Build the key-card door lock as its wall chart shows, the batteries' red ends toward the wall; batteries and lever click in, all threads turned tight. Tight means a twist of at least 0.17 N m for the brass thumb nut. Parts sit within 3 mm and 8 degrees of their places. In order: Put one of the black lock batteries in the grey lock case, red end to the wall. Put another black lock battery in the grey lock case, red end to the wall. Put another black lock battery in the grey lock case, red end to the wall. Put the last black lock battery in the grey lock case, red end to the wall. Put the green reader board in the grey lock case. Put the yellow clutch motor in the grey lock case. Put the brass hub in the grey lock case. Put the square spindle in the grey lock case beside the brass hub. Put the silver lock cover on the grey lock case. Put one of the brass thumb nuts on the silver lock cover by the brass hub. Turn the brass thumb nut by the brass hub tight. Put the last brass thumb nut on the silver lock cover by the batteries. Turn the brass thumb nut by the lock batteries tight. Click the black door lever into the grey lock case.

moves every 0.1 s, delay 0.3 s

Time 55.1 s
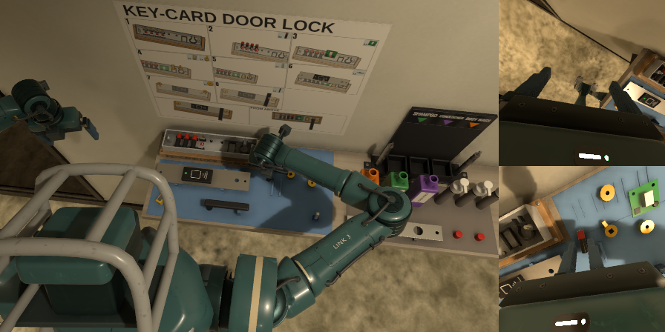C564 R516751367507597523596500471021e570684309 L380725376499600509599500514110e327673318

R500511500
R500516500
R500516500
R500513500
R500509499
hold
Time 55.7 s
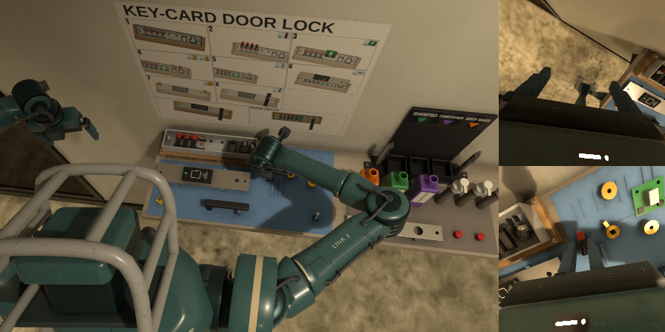C564 R516756367507597523596500470021e570686310 L380725376499600509599500514110e327673318

R500501500
hold
R500500500500500500486
R500500500
hold
hold
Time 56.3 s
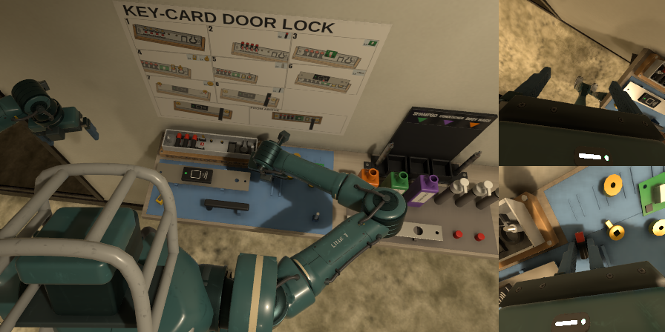C564 R516759367507597523596500470021e570687310 L380725376499600509599500514110e327673318

hold
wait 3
R500491500
R498481501
R486469506500499500500
R472463512500497500500
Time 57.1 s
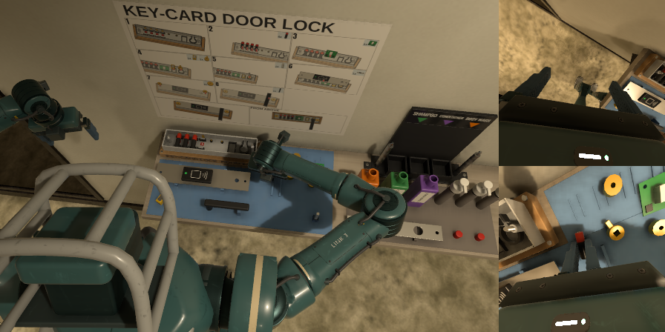C564 R516759367507597523596500470013e570687310 L380725376499600509599500514110e327673318

R458465519500496500500e474484531
R449474522500495500500e463485538
R444483524500494500500
R442490525500494500500
R441496525501494500500
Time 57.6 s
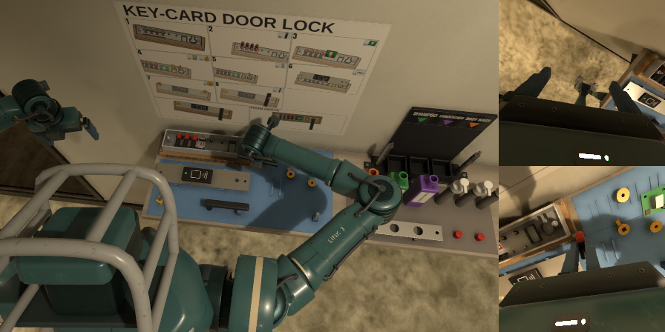C564 R506744371506597523597500474013e564681317 L380725376499600509599500514110e327673318

R442502524501494500500
R448507522501495500500
R456511519501496501500
R473515512501497501500
R488514506
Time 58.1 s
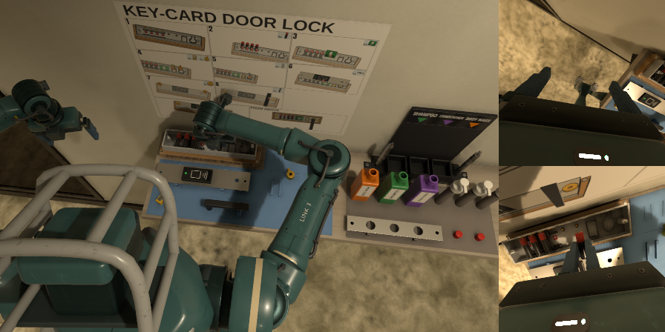C564 R473740384504597523599499485013e534680338 L380725376499600509599500514110e327673318

R498509502
R500504500
hold
hold
R500500500
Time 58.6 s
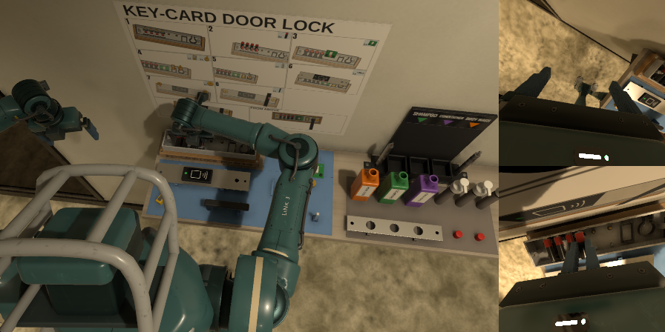C564 R463745389503597524599500488013e527683340 L380725376499600509599500514110e327673318

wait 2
R500502500501499500500
R500504500502499500500
R500507499
R500509499
R500511500
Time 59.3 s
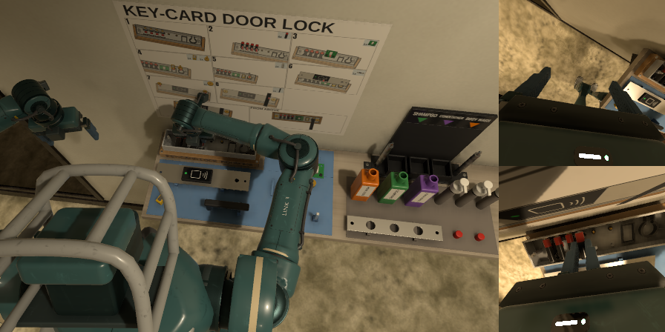C564 R463746389503597525599500489013e527683340 L380725376499600509599500514110e327673318

R500511500
R500511500
R500511500
hold
R500507500
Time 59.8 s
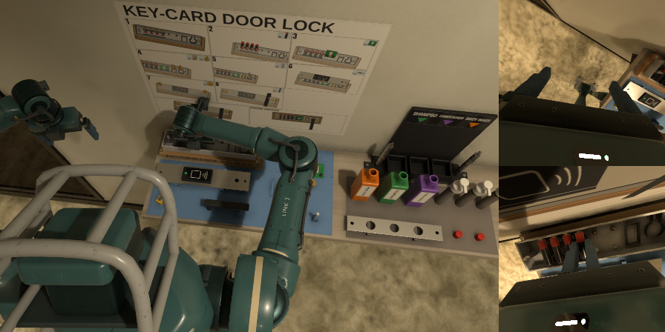C564 R463751388503596526599500489013e527686340 L380725375499600509599500514110e327673318

hold
hold
R500502500
R500499500
R500498501
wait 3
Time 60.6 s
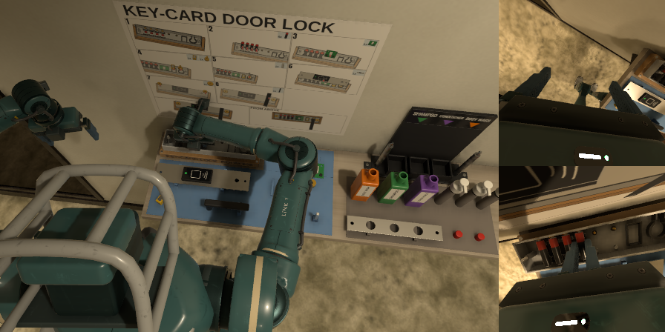C564 R463751388503597526599500489013e527686340 L380725376499600509599500514110e327673318

R500499500501500500510
R501499500501500500504
hold
R498500501
hold
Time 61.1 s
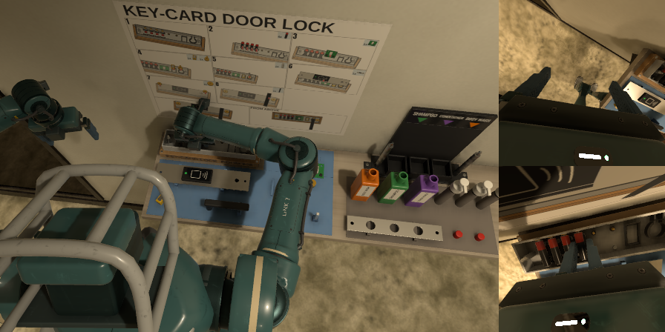C564 R464751388503597526599500488022e527686340 L380725376499600509599500514110e327673318

hold
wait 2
R500492498
R502483495500500500507
R518477490499500500500
R538479486497500500500
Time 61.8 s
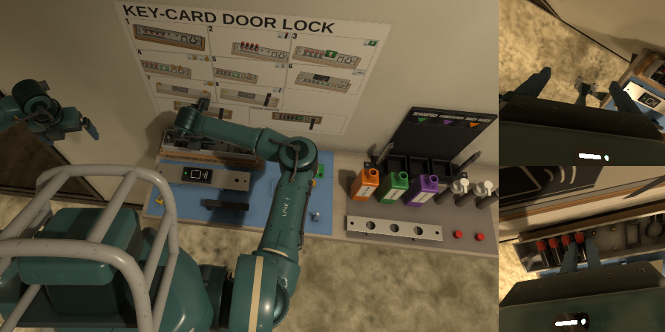C564 R463751388503596526599500489017e527685340 L380725376499600509599500514110e327673318

R555486486496500501500
R561494486496501501500
R564499487496501500500
R564502488496500500500
R564504488495500500500
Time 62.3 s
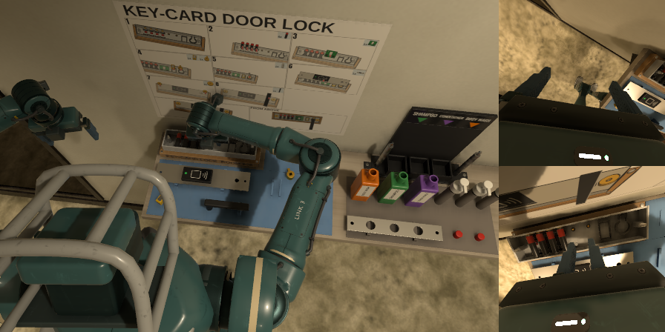C564 R476742383502597524599501489024e540681335 L380725376499600509599500514110e327673318

R564506488495501500500e536499465
R563506488496501499500
R563507489496500500500
R563509489496500500500
R562510490496501500500
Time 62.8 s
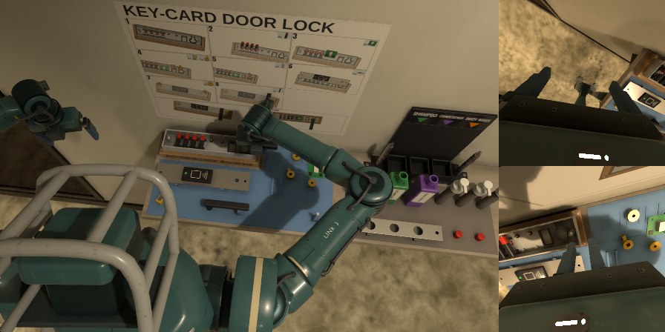C564 R509743377501599517599501488024e563681318 L380725376499600509599500514110e327673318

R557510490496501499500
R548509492497500500500
R533509494498500500500
R520507496
R509504498
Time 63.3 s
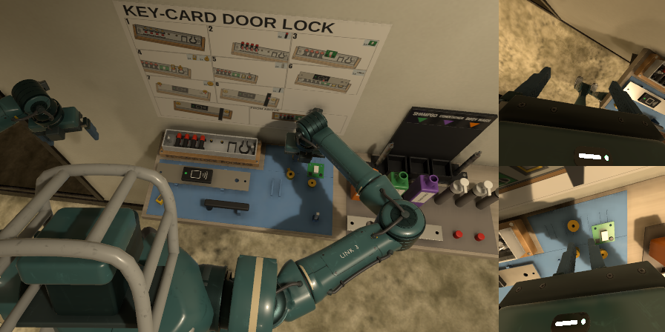C564 R543748372501600510599500488024e576684299 L380725376499600509599500514110e327673318

hold
hold
hold
hold
R499506501503500500500
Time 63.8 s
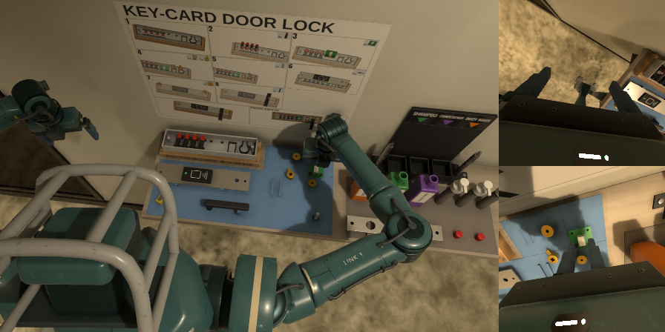C564 R551750370501600509599500488024e577684296 L380725376499600509599500514110e327673318

R498512501506500501500
R499516500
R500516500
R500513501
R500509500
R500504500
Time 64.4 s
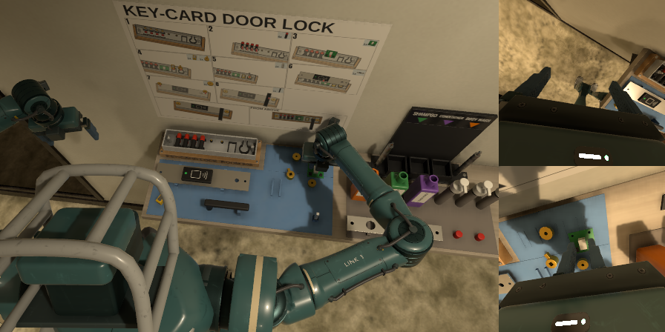C564 R550755371500599514599501487024e578686295 L380725376499600509599500514110e327673318

hold
hold
R500500500500500500485
hold
hold
hold
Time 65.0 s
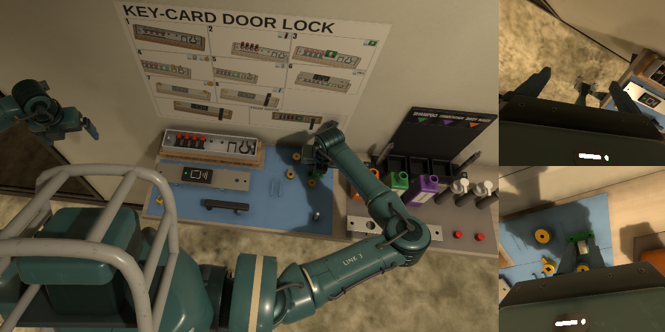C564 R550758371500599514599501487024e578687295 L380725376499600509599500514110e327673318

hold
R500500499500500500496
R500500499500500500504
R500500500
hold
hold
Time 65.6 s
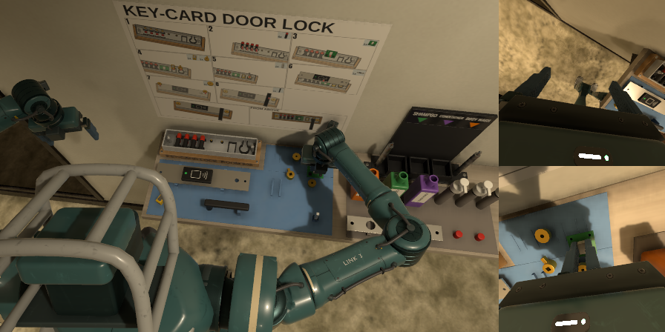C564 R550758371500599514599501487013e578687295 L380725376499600509599500514110e327673318

hold
R498491500e500494501
R493482502
R476473506
R457471511499500500500
R443473514
R438478515499500500500
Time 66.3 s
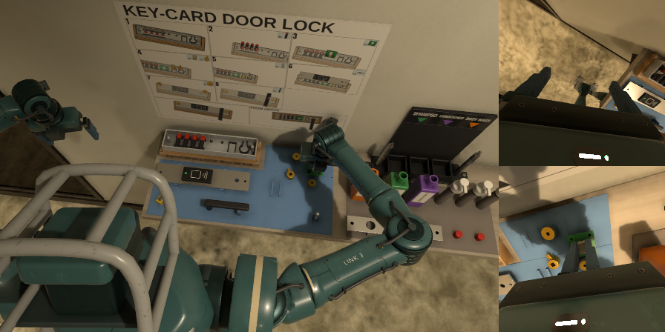C564 R548754371500599514599501487013e578685296 L380725376499600509599500514110e327673318

R436482515499500500500e470489543
R434485515499499500500
R434488515499499500500
R434492515499500500500
R434495516499500500500
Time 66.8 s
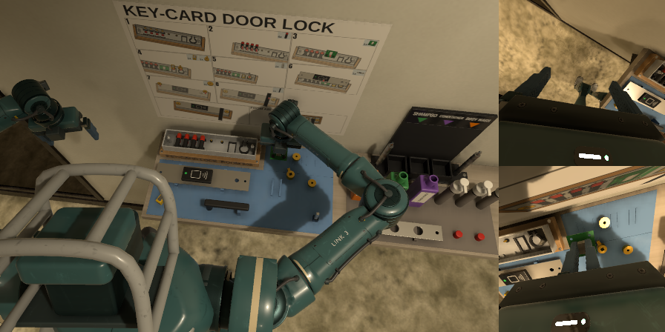C564 R518741378501599512599500488013e568681312 L380725376499600509599500514110e327673318

R434500515499500500500
R442507513499500500500
R452514511
R471517507
R488516503
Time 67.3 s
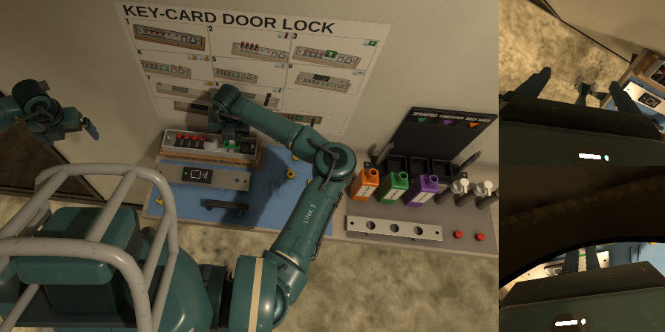C564 R484739385502600509599499488013e545679333 L380725376499600509599500514110e327673318

R498510501
hold
hold
hold
hold
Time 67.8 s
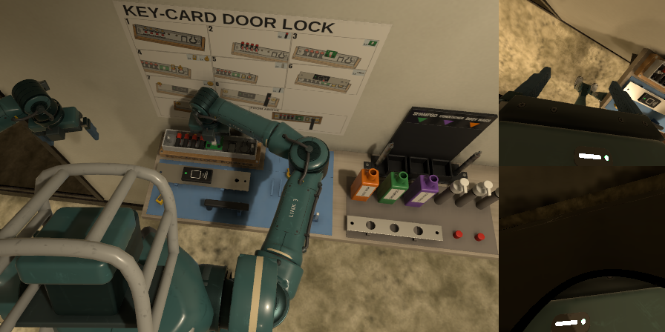C564 R473746388501600509599500488013e532683338 L380725376499600509599500514110e327673318

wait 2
R501504499
R501507499499500501500
R501509499
R501508500
R501508500
R500507500
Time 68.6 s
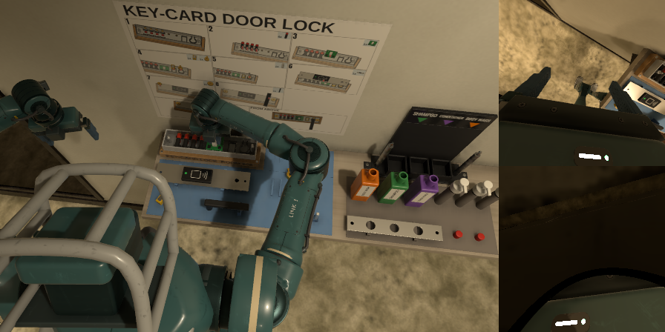C564 R473747388500600508599500488013e533684338 L380725376499600509599500514110e327673318

R500506500
R500505500
hold
hold
hold
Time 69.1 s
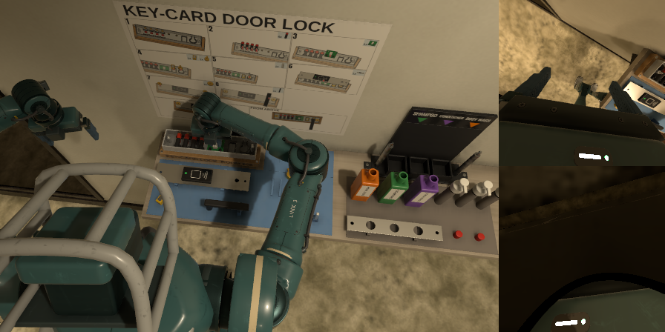C564 R474751388500600508599501488013e533686338 L380725376499600509599500514110e327673318

hold
R500501500500500500510
R500501500500500500505
hold
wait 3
R500492499
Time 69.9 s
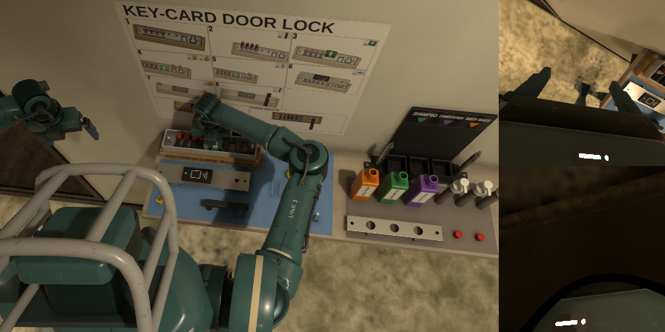C564 R474751388500600508599501488018e533686338 L380725376499600509599500514110e327673318

R498484497500500500510e502488500
R488478486501504500500
R477479474500508500500
R466487464500511500500
R462497460500512500500
R460504458500512500500
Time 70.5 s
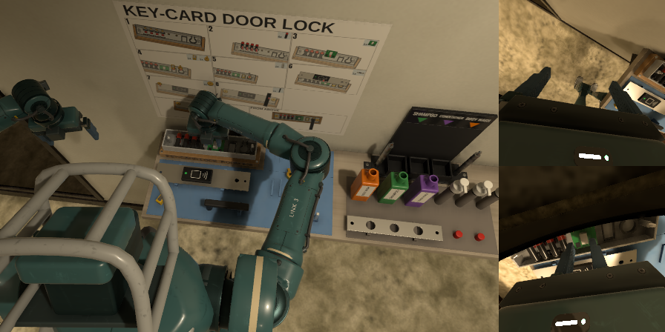C564 R469744382501600509598501483028e532681338 L380725376499600509599500514110e327673318

R461507458500513500500
R460510458500513500500
R461511458500513500500
R464511462499512500500
R470510468499510500500
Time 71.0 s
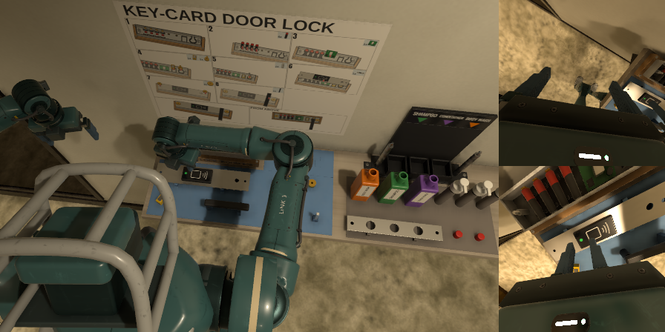C564 R451745363503600509593500463028e524681341 L380725376499600509599500514110e327673318

R478508477500508500500
R487505486500505500500
R494502494
hold
R500500500
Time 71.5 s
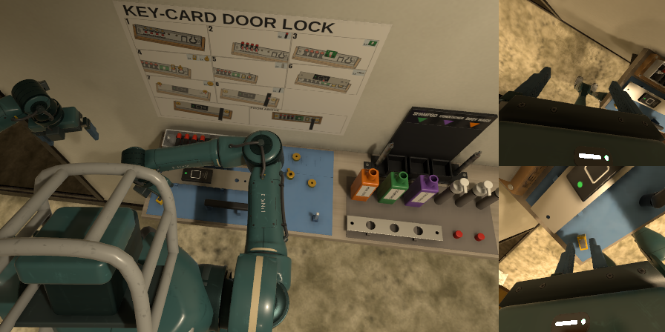C564 R436750346505600507585500447028e507684343 L380725376499600509599500514110e327673318

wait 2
R501506500
R501513500
R501517500
R500516500
R500513499
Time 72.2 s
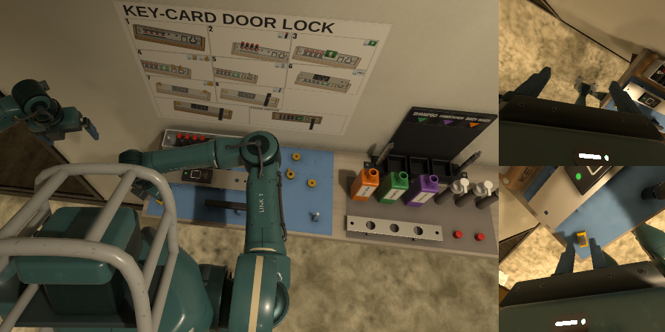C564 R435752345505600507585499447028e507686343 L380725376499600509599500514110e327673318

R500508500
R500504500
hold
hold
R500500500500500500483
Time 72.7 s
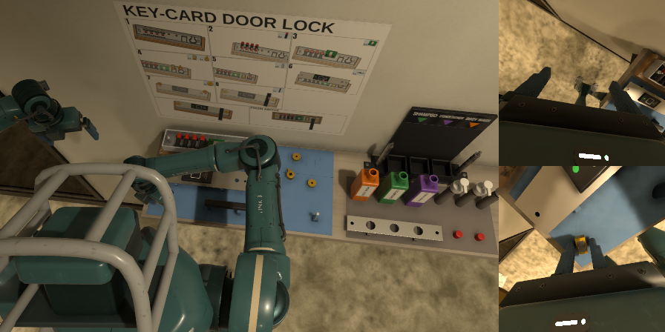C564 R435758345505600507584499446028e506689343 L380725376499600509599500514110e327673318

hold
hold
hold
hold
hold
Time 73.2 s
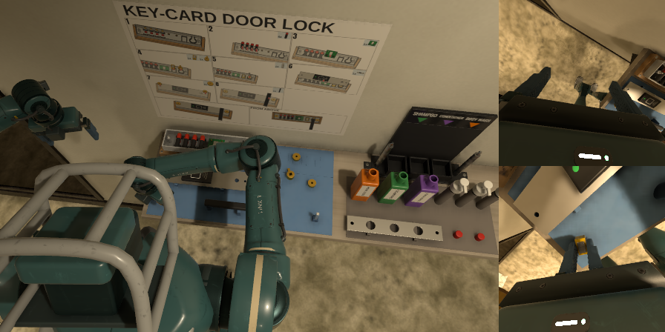C564 R435758345505600507584499446017e506689343 L380725376499600509599500514110e327673318

R502492502
R507484506500499500500
R521478517500495500500
R536477529500491500500
R546478536500489500500
R549481539500488500500
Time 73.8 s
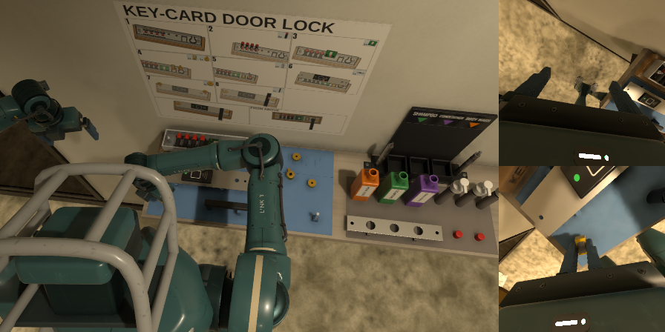C564 R437754347505600507585500448017e508687343 L380725376499600509599500514110e327673318

R551484540500487499500
R551487540500487499500
R551491541500487499500
R551495540500487500500
R546503536500488500500
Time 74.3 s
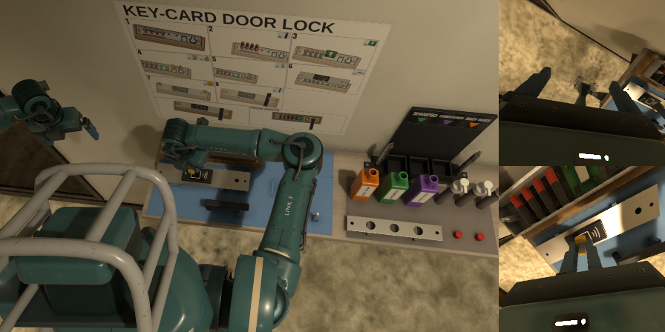C564 R461744366503600508594500467017e529680339 L380725376499600509599500514110e327673318

R539510530500490499500
R524515519500493499500
R512514509
R503509502
R501503501
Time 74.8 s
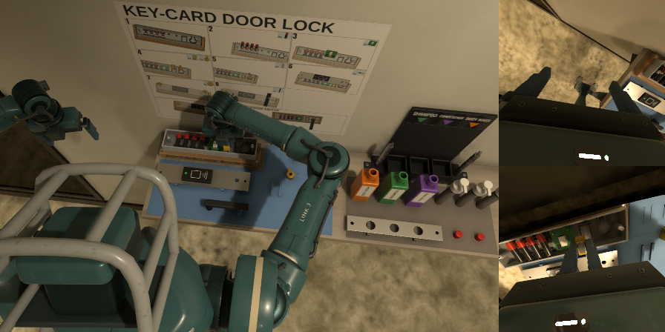C564 R484745385501600508599500487017e542681334 L380725376499600509599500514110e327673318

hold
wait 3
R500500500500499500500
hold
hold
R499502499
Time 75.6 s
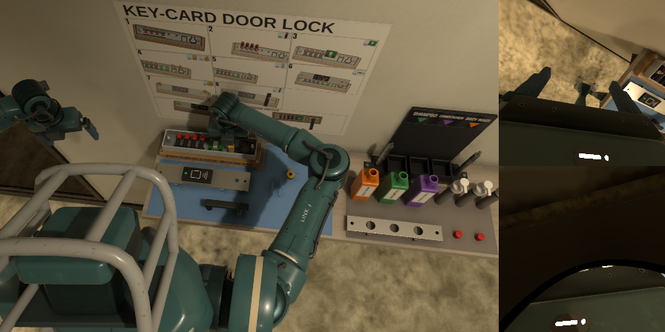C564 R486748386501600509599500488017e543683334 L380725376499600509599500514110e327673318

R499505499500501501500
R500508499
R501508499
R500507499
R499505500
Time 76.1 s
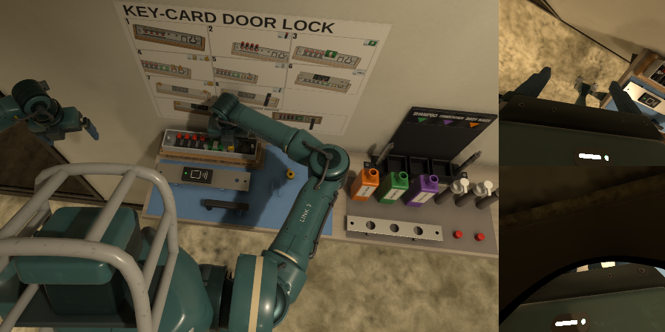C564 R486749386501600509599500488017e543684334 L380725376499600509599500514110e327673318

hold
R500501500
hold
hold
R500501500500500500510
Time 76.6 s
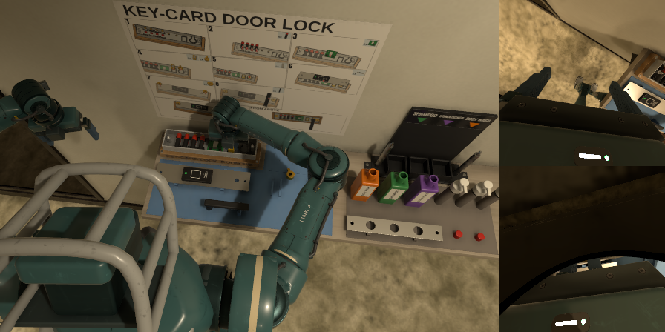C564 R486752386501600509599501488017e543685334 L380725376499600509599500514110e327673318

R500501500500500500505
R500500500
hold
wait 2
R500491500
R503482498501500500512
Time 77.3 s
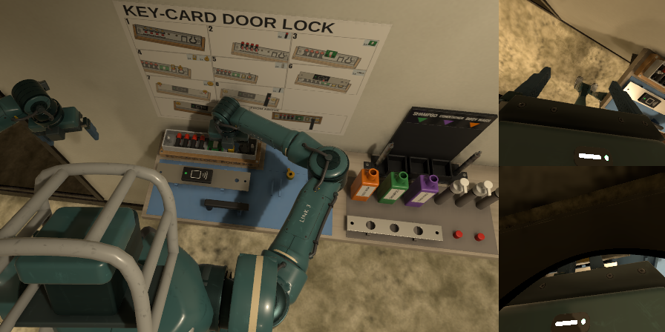C564 R486752385501600509599501488022e543685334 L380725376499600509599500514110e327673318

R517477490501504500500
R533479481502508499500
R548488476503511499500e541488470
R554499474503513499500
R558508473502514499500
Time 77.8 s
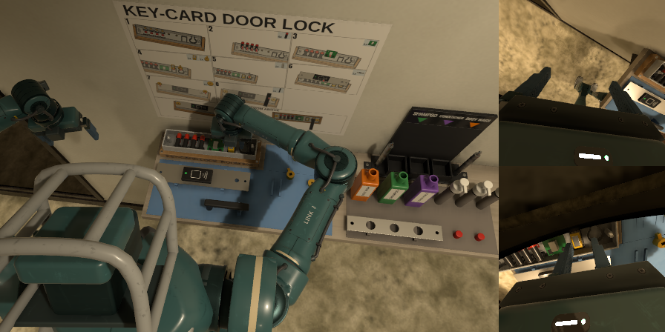C564 R490745383501599510599500484034e546682332 L380725376499600509599500514110e327673318

R556511474502513499500
R552513476502512499500
R544512480502511498500
R532509485501508498500
R519506491501505499500
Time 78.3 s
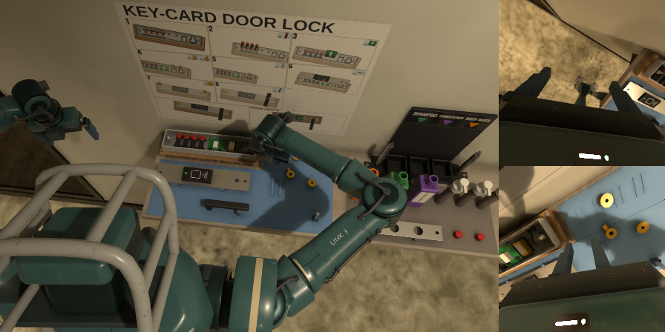C564 R521747369506599515592500461034e571681309 L380725376499600509599500514110e327673318

R509503496
hold
hold
hold
hold
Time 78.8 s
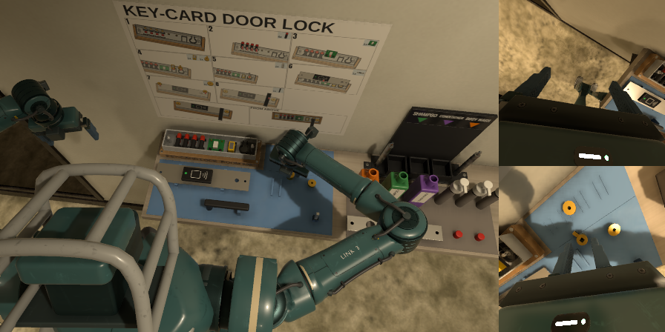C564 R530750364509598516588500453034e575683301 L380725376499600509599500514110e327673318

R500505501
R501511502
R501515501499501500500
R500515500
R500513500500500500500
R500509500
R500505500
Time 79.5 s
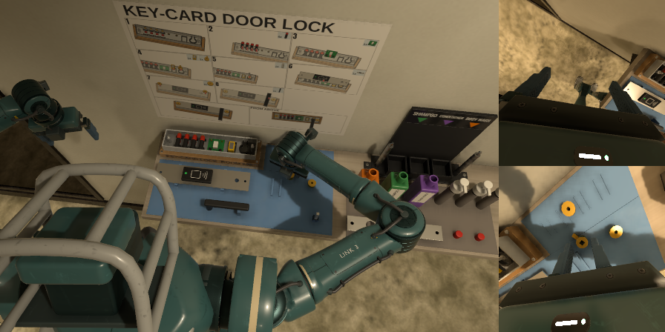C564 R531754365509598515588499452034e575684302 L380725376499600509599500514110e327673318

hold
hold
R500500500500500500483
hold
hold
